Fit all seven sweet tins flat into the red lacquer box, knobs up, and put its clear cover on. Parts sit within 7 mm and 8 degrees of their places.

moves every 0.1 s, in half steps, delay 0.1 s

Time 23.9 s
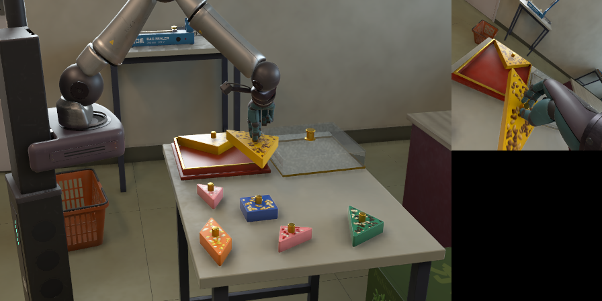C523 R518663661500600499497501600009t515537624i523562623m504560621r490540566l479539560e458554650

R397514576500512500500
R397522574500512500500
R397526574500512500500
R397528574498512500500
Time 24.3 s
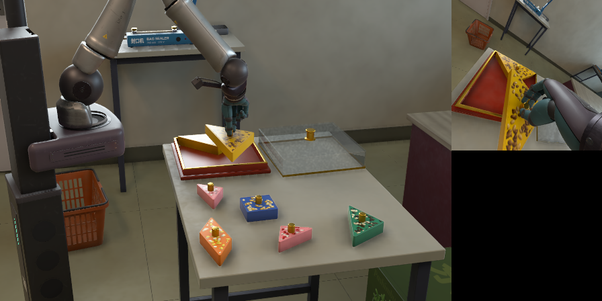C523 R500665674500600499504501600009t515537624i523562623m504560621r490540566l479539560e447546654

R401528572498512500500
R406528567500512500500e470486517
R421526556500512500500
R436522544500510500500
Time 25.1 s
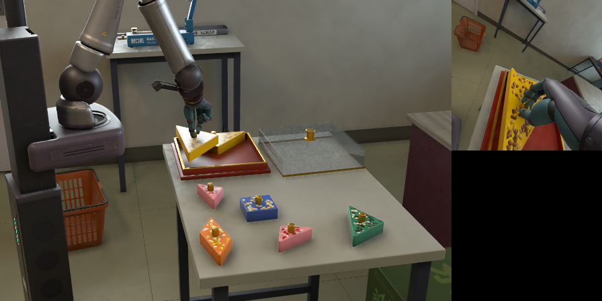C523 R473674694500600498517502598009t515537624i523562623m504560621r490540566l479539560e438542658

hold
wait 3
R502498496
hold
hold
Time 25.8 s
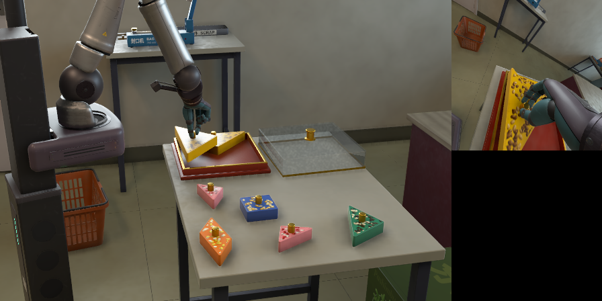C523 R473675694499600497517503598009t515537624i523562623m504560621r490540566l479539560e438542658

hold
R498498498
R498502500500506498500
R498506500498510498500
R498510500498510498500
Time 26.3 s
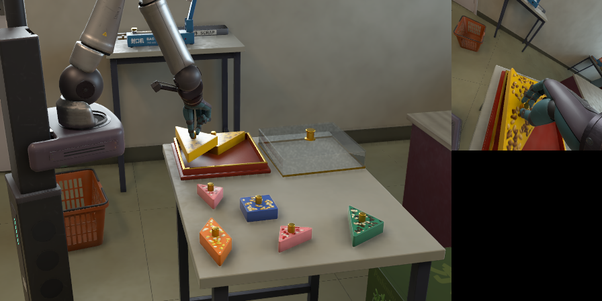C523 R473675694500600497518503598009t515537624i523562623m504560621r490540566l479539560e438542658

R498510498
R498510498
R498510498
R498510498
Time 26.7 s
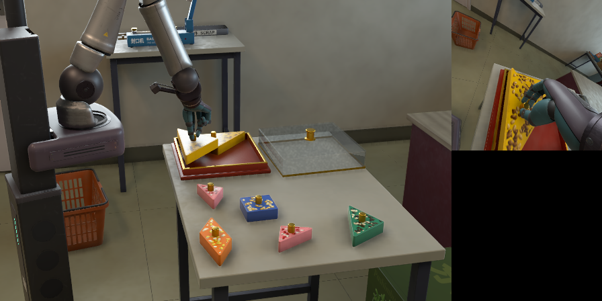C523 R473677694500600496523504597009t515537624i523562623m504560621r490540566l479539560e439543659

R500510498
R500510498
R498510498
R498510498
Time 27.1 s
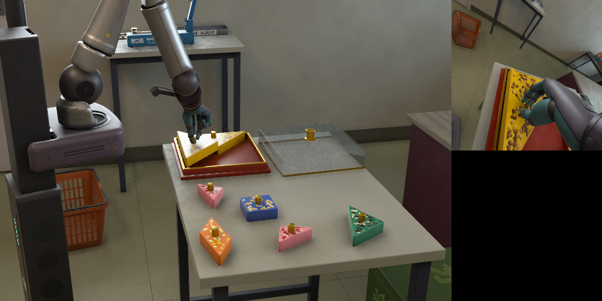C523 R473679694500600496523504597009t515537624i523562623m504560621r490540566l479539560e442544660

R496510500
R498510500
R496510502
R496512500
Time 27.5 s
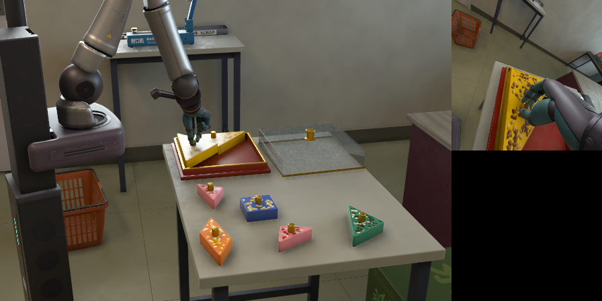C523 R473682694500600496522504597009t515537624i523562623m504560621r490540566l479539560e444545661

R496512500
R498510500
R498508500
R498506500
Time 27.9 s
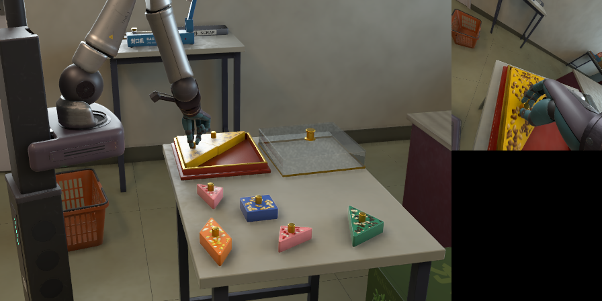C523 R472684695500600496523504597009t515537624i523562623m504560621r490540566l479539560e446547662

hold
hold
hold
Rt498494500i500503500m500503500
Rt499495500i499503500m501503500
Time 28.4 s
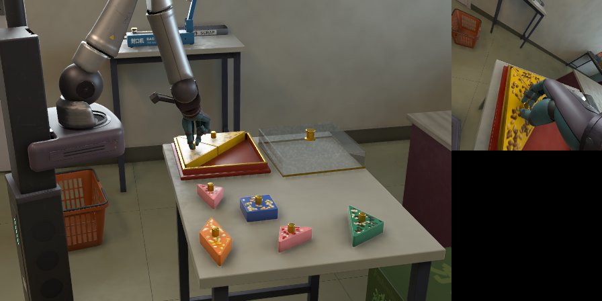C523 R472685695500600496523504597009t515537624i523562623m504560621r490540566l479539560e447548663

hold
Rt499493500i499503500m501503500
Rt498493500m500503499
Rt498493500i500505501m499505501
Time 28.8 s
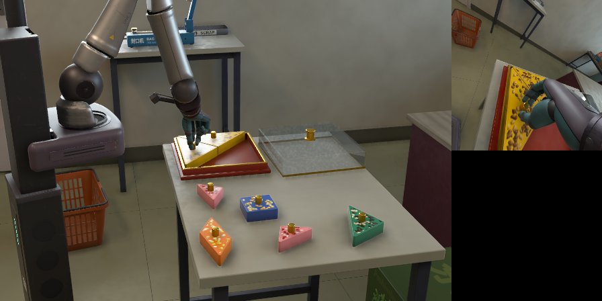C523 R472685695500600496523504597019t514530624i522566623m505564621r490540566l479539560e447548663

Rm499506502
Rm500503502
Ri499501501m500502502
hold
Ri499501501
Rm500501501
